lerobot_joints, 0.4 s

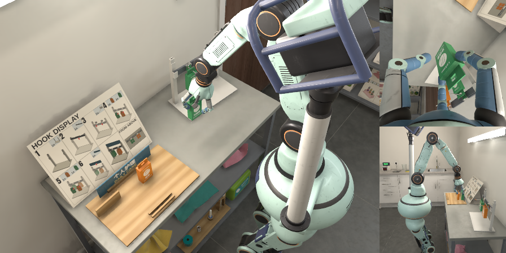R joints 11 13 129 0 21 9, 406 -87 214, 21 -6 -98, 92 -34 21, 58, tips 0 -35 145, 34 17 146, -34 17 146. Torso joints 315. Base. Camera -49 792 1264, 32 -56 -77, -89 -46 -3
{"j1.pos": 11.5, "j2.pos": 13.2, "j3.pos": 129.1, "j4.pos": -0.4, "j5.pos": 20.9, "j6.pos": 9.2, "grip.pos": 41, "thumb_x.pos": 0.0, "thumb_y.pos": -34.6, "thumb_z.pos": 145.3, "index_x.pos": 33.9, "index_y.pos": 16.8, "index_z.pos": 146.2, "middle_x.pos": -34.0, "middle_y.pos": 17.0, "middle_z.pos": 146.0, "t1.pos": 314.6, "forward.pos": 0.0, "left.pos": 0.0, "turn_left.pos": 0.0}

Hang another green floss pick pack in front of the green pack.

{"j1.pos": 25.0, "j2.pos": 19.4, "j3.pos": 123.3, "j4.pos": 9.1, "j5.pos": 20.4, "j6.pos": -11.0, "grip.pos": 30, "thumb_x.pos": 0.0, "thumb_y.pos": -34.7, "thumb_z.pos": 145.3, "index_x.pos": 27.8, "index_y.pos": 15.7, "index_z.pos": 145.0, "middle_x.pos": -28.0, "middle_y.pos": 15.8, "middle_z.pos": 144.8, "t1.pos": 314.6, "forward.pos": 0.0, "left.pos": 0.0, "turn_left.pos": 0.0}
